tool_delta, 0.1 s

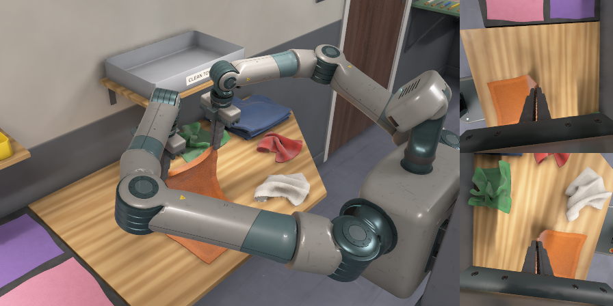R -47 796 1229, -12 98 12, 72 17 -67, 4. L -198 796 1063, -13 98 13, -72 -18 67, 4. Base. Camera 1015, 0 56 83, 100 0 0

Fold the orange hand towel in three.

R500496506500500500496 L501505506500500500496 B500500500
